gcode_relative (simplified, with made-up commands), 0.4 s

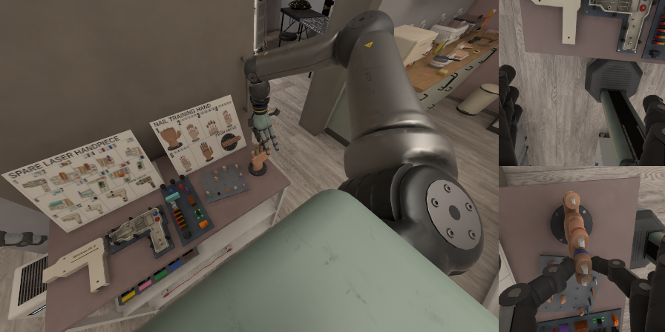R 533 -399 206, -14 1 -99, -99 1 14, 12, tips 0 -14 143, 23 86 142, 0 15 146, -23 80 145. L 426 340 390, 0 0 -100, 0 -100 0, 126, tips 0 76 145, 23 -74 147, 0 -74 147, -23 -74 147. Base. Head -35 53. Camera 113 -41 746, 49 -34 -80, -57 -82 0

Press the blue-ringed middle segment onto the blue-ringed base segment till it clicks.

T1 G91 G1 X0.4 Y-1.0 Z5.1 A0.0 B0.0 C0.0 S0.6
T1 M100 (thumb) 0.0 -17.2 8.2
T1 M100 (index) 0.0 -1.6 1.6
T1 M100 (middle) 0.0 28.0 15.8
T2 G91 G1 X0.5 Y-0.2 Z-0.1
